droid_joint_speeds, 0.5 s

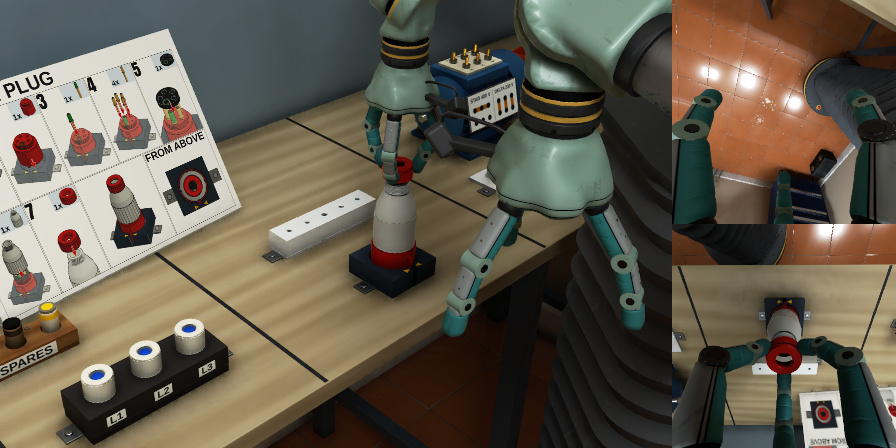R joints 106 33 -111 114 -108 88 -137, 445 -140 176, 0 0 -100, 99 15 0, 34, tips 0 -25 145, 21 13 145, -22 13 145. L joints 107 62 -86 117 -120 130 -79, 402 316 305, 0 0 -100, 0 -100 0, 142, tips 0 82 147, 71 -41 147, -71 -41 147. Torso joints 437. Camera 613 891 729, -7 -85 -53, -100 7 2

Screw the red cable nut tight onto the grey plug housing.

[-0.13, 0.02, 0.12, -0.01, -0.13, 0.11, 0.80, 0.87, 0.000, 0.000, 0.000, 0.000, 0.000, 0.000, 0.000, 0.000, 0.000, 0.00, 0.00, 0.00, 0.00, 0.00, 0.00, 0.00, 0.00, 0.000, 0.000, 0.000, 0.000, 0.000, 0.000, 0.000, 0.000, 0.000, 0.002]
